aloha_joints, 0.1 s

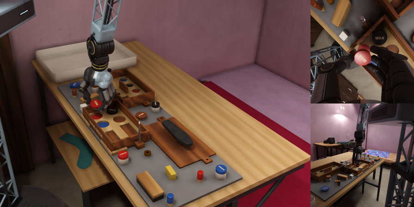R joints -12 65 18 127 62 -8 -36, 386 243 106, -17 11 -98, 98 -7 -18, 46, tips 0 -35 176, 30 30 178, 0 35 179, -30 30 178. Torso joints 789. Camera 889 -1025 891, -16 85 -51, 98 20 2
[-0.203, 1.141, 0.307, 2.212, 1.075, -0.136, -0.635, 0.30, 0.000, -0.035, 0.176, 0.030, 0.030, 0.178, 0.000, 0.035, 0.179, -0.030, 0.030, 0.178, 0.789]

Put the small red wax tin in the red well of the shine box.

[-0.170, 1.209, 0.335, 2.177, 1.057, -0.178, -0.677, 0.20, 0.000, -0.032, 0.176, 0.030, 0.031, 0.178, 0.000, 0.031, 0.178, -0.030, 0.031, 0.178, 0.789]
